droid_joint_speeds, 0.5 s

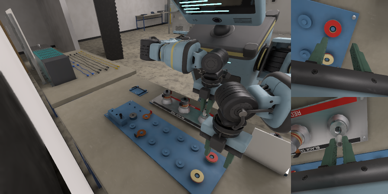R joints 130 -3 -89 93 -79 90 -84, 395 101 962, 0 0 -100, 1 100 0, 13. L joints 128 40 -95 91 97 -91 49, 559 227 939, -1 0 -100, 1 100 0, 48. Torso joints 372. Base. Camera 882 293 1347, -55 -64 -54, -72 69 -7

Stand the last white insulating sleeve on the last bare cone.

[-0.01, 0.00, -0.01, 0.08, -0.01, -0.02, 0.08, 0.92, 0.00, 0.00, 0.00, 0.00, 0.00, 0.00, 0.00, 0.56, 0.000, 0.000, 0.000, 0.000]
